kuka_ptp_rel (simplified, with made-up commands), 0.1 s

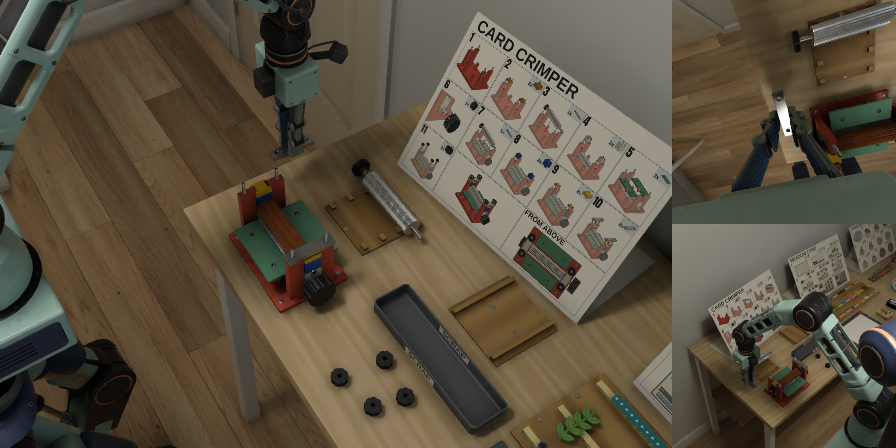R joints -8 39 1 97 -1 44 11, 545 80 103, 0 0 -100, -3 -100 0, 17. Torso joints 376. Base. Camera 63 -766 1104, 35 51 -78, 83 -56 1

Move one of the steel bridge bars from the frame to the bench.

PTP_REL {A1 -0.01, A2 1.89, A3 -0.03, A4 0.05, A5 -0.02, A6 -1.95, A7 0.00}
GRIP(0.0)
